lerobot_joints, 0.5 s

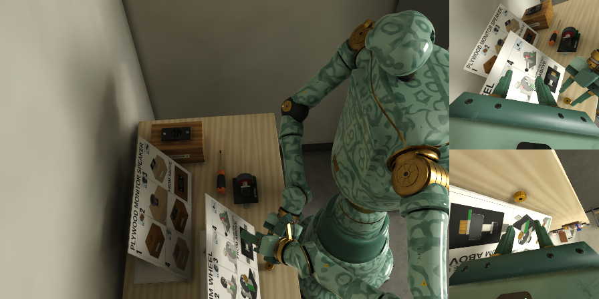R joints 49 -5 -101 74 17 -46 -108, 369 220 84, 43 63 -65, -82 57 1, 41. L joints 40 79 -63 125 64 -19 144, 432 239 270, 61 -59 -53, -74 -18 -65, 48. Torso joints 448. Base. Camera 477 757 1415, 1 -59 -81, -100 4 -5
{"right_j1.pos": 48.8, "right_j2.pos": -5.3, "right_j3.pos": -100.6, "right_j4.pos": 74.5, "right_j5.pos": 17.1, "right_j6.pos": -45.7, "right_j7.pos": -108.3, "right_grip.pos": 37, "left_j1.pos": 39.7, "left_j2.pos": 79.3, "left_j3.pos": -63.4, "left_j4.pos": 125.3, "left_j5.pos": 64.1, "left_j6.pos": -19.4, "left_j7.pos": 144.3, "left_grip.pos": 44, "t1.pos": 448.0, "forward.pos": 0.0, "left.pos": 0.0, "turn_left.pos": 0.0}

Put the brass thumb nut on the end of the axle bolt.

{"right_j1.pos": 44.0, "right_j2.pos": -11.4, "right_j3.pos": -102.5, "right_j4.pos": 57.4, "right_j5.pos": 8.0, "right_j6.pos": -33.7, "right_j7.pos": -108.0, "right_grip.pos": 37, "left_j1.pos": 39.7, "left_j2.pos": 79.3, "left_j3.pos": -63.3, "left_j4.pos": 125.3, "left_j5.pos": 64.1, "left_j6.pos": -19.4, "left_j7.pos": 144.3, "left_grip.pos": 44, "t1.pos": 448.0, "forward.pos": 0.2, "left.pos": 0.0, "turn_left.pos": 0.0}
